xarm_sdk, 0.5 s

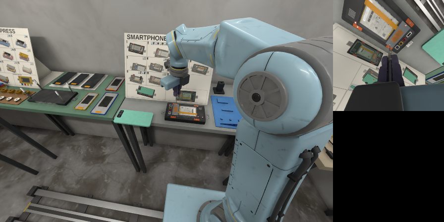R 451 209 99, 0 -2 -100, -75 66 -1, 7. Base. Head 8 46. Camera 19 196 426, 69 10 -72, 14 -99 0
arm.set_servo_cartesian([450.5, 208.5, 98.8, -179.5, -0.9, -131.6])
arm.set_gripper_position(82)
base.move(0.0, 0.0, 0.0)
head.move(8.1, 46.0)

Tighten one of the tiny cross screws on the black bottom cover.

arm.set_servo_cartesian([450.7, 207.5, 103.8, -179.7, -0.8, -138.1])
arm.set_gripper_position(6)
base.move(0.0, -0.1, 0.0)
